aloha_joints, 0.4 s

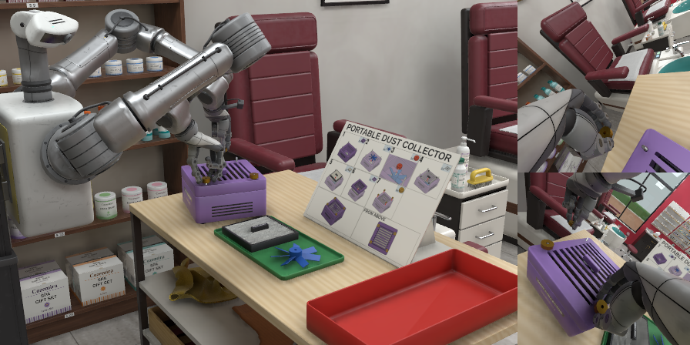R joints 117 37 -100 121 -110 69 -68, 482 10 135, 0 1 -100, 100 3 0, 24, tips 15 28 134, 25 67 135, 6 69 136, -11 44 68. L joints 113 51 -114 93 -97 77 -66, 655 211 147, 0 0 -100, -62 -79 0, 17, tips 16 -33 134, 26 -65 135, 7 -68 135, -11 -46 60. Torso joints 645. Base. Camera -276 -1427 669, 52 80 -31, 84 -55 -1
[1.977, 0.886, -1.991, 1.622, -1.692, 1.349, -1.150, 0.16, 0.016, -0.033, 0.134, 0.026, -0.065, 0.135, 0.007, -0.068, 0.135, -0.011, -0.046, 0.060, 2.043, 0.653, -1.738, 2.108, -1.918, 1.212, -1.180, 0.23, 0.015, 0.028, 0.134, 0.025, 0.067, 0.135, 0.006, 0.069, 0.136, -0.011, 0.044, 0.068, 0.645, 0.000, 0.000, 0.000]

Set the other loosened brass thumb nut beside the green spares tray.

[1.926, 0.959, -2.022, 1.733, -1.861, 1.131, -1.296, 0.02, 0.015, -0.046, 0.131, 0.024, -0.059, 0.133, 0.007, -0.062, 0.132, -0.011, -0.046, 0.061, 2.042, 0.649, -1.739, 2.106, -1.917, 1.214, -1.178, 0.04, 0.016, 0.040, 0.131, 0.024, 0.062, 0.134, 0.006, 0.063, 0.133, -0.011, 0.044, 0.068, 0.646, 0.000, 0.000, 0.000]
